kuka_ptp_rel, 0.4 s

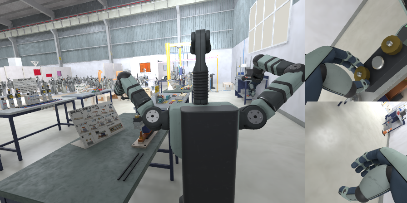R joints 160 53 42 88 74 -13 -51, 508 -408 315, 1 -1 -100, 98 -20 1, 40, tips 12 13 104, 18 66 105, 4 66 105, -10 67 102. L joints 148 34 -21 77 -71 -78 -66, 430 357 224, 1 0 -100, 16 99 0, 20, tips 12 -24 104, 20 -57 106, 5 -56 105, -9 -36 47. Torso joints 718. Base. Camera -652 105 518, 97 15 -19, 14 -99 -6

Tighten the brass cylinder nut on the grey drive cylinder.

R: GRIP(40.7)
L: PTP_REL {A1 -0.26, A2 0.90, A3 1.53, A4 -0.54, A5 -0.13, A6 -1.57, A7 -0.07}
L: GRIP(5.5)
L: SET_thumb({thumb_x 1.2, thumb_y -6.0, thumb_z -4.0})
L: SET_index({index_x -0.6, index_y 3.9, index_z -1.9})
L: SET_middle({middle_x -0.8, middle_y 3.2, middle_z -2.6})
